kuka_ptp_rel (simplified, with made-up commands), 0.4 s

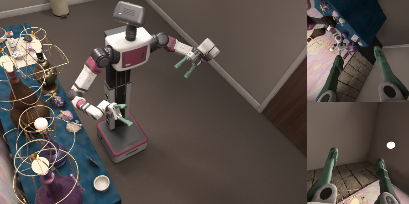R joints 3 44 112 -125 -13 -99, 490 -265 403, 82 22 52, -51 -13 85, 100. L joints 49 56 102 -67 101 -149, 380 169 439, 6 -76 -65, 45 60 -66, 83. Torso joints 918. Camera 1119 -651 1460, -47 41 -78, 53 84 12

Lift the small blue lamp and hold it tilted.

R: PTP_REL {A1 -5.20, A2 -14.98, A3 -9.92, A4 -3.43, A5 -21.78, A6 2.60}
L: PTP_REL {A1 6.29, A2 -12.66, A3 -5.68, A4 -8.61, A5 5.14, A6 1.05}
